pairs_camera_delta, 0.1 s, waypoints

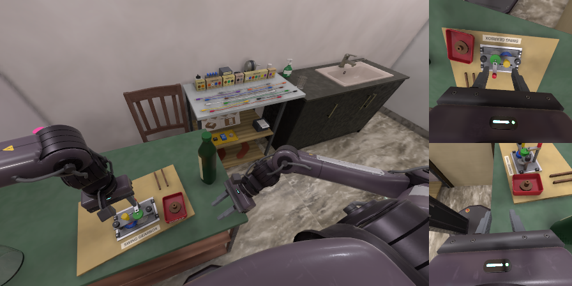R 13 230 567, -71 66 27, -39 -68 62, 40. L -285 200 516, 0 68 73, -88 35 -32, 50. Base. Camera 664, 0 -68 -73

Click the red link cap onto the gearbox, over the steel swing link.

R: position x=+0 y=+0 z=-1 | L: position x=+0 y=+2 z=+2 rotation rx=+0.1 ry=-0.2 rz=-0.5 | base forward=+0 left=+0 turn_left=+0.0
